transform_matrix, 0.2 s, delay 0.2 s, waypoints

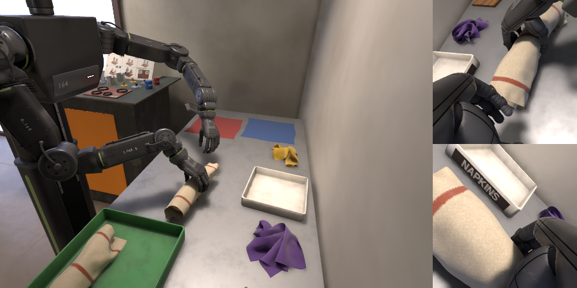R 529 -9 855, 4 0 -100, 100 0 4, 46, tips 16 9 105, 17 70 107, 2 65 108, -11 65 102, -23 62 92. L 499 155 913, -26 0 -96, -69 70 19, 32, tips 13 -17 104, 18 -61 105, 3 -62 105, -10 -62 102, -23 -64 92. Base. Camera 755 -643 1383, -22 85 -48, 97 26 3
right matrix: 0.002 0.999 0.037 0.529 1.000 -0.002 0.001 -0.009 0.001 0.037 -0.999 0.855; gripper: 0.046; thumb: 0.016 0.009 0.105; index: 0.017 0.070 0.107; middle: 0.002 0.065 0.108; ring: -0.011 0.065 0.102; little: -0.023 0.062 0.092
left matrix: -0.676 -0.688 -0.263 0.499 -0.713 0.701 0.000 0.155 0.185 0.187 -0.965 0.913; gripper: 0.032; thumb: 0.013 -0.017 0.104; index: 0.018 -0.061 0.105; middle: 0.003 -0.062 0.105; ring: -0.010 -0.062 0.102; little: -0.023 -0.064 0.092
base: 0.000 0.000 0.000

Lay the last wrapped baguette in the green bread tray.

right matrix: 0.002 0.999 0.036 0.528 1.000 -0.002 0.000 -0.010 0.000 0.036 -0.999 0.875; gripper: 0.031; thumb: 0.015 0.033 0.101; index: 0.017 0.067 0.107; middle: 0.004 0.047 0.102; ring: -0.011 0.062 0.102
left matrix: -0.672 -0.690 -0.268 0.498 -0.716 0.698 -0.001 0.155 0.187 0.191 -0.964 0.912; gripper: 0.033; thumb: 0.012 -0.016 0.105; index: 0.018 -0.062 0.106; little: -0.024 -0.064 0.092
base: 0.000 -0.001 0.000
